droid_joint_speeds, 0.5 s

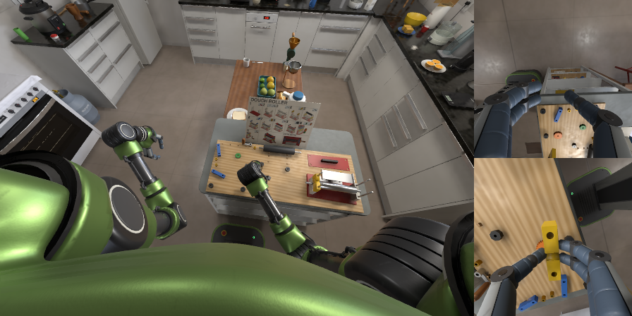R joints -40 -7 112 -34 -82 -123, 402 -29 1029, 0 1 -100, -95 32 0, 15, tips 0 -17 145, 12 15 146, -12 15 146. L joints 39 4 123 28 -96 144, 433 440 1161, 0 0 -100, 99 -14 0, 35, tips 0 26 145, 12 -26 146, -12 -26 146. Torso joints 839. Base. Head 8 62. Camera 97 10 1825, 47 6 -88, 13 -99 0

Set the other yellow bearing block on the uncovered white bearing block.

[0.59, -0.10, 0.34, 0.00, -0.21, -0.12, 1.00, 0.000, 0.000, 0.000, 0.000, 0.000, 0.000, 0.000, 0.000, 0.000, 0.00, 0.00, 0.00, 0.00, 0.00, 0.00, 0.72, 0.000, 0.000, 0.000, 0.000, 0.000, 0.000, 0.000, 0.000, 0.000, 0.000, 0.000, 0.000, 0.000, 0.00, 0.00]
